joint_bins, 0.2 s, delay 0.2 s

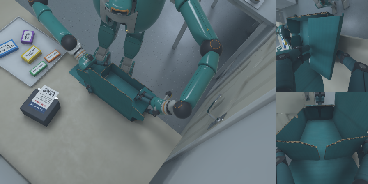R joints 44 38 -50 105 71 -26 65, 455 67 883, 30 89 -34, 95 -31 3, 126, tips 0 -92 134, 12 91 135, -12 89 137. L joints 75 65 -66 62 130 -86 -98, 521 283 933, -17 -63 -76, 21 73 -65, 65, tips 0 45 146, 12 -37 146, -12 -36 146. Torso joints 473. Base. Camera 992 248 1963, -45 0 -89, -34 93 17

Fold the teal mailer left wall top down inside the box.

128 128 128 128 128 128 128 255 128 128 128 128 128 128 128 128 128 128 129 128 133 126 131 131 71 128 135 129 128 121 130 128 120 130 128 128 128 128
